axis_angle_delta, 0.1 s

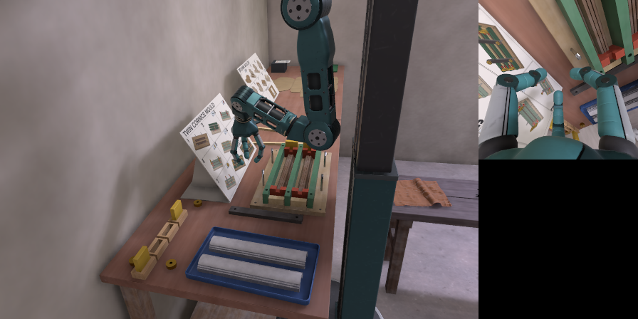R 285 -91 125, -7 8 -99, -39 92 10, 44, tips 0 -30 152, 26 15 153, -26 15 152. Base. Camera -6 945 701, 26 -84 -47, -96 -26 -8

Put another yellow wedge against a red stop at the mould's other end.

position: 1.6 5.6 -0.2; rotation: 0.02 -0.16 0.99 7.1; gripper: 4.4; thumb: 0.0 0.1 0.0; index: 0.0 0.0 0.0; middle: 0.0 0.0 0.0
base: 0.0 0.0 0.0
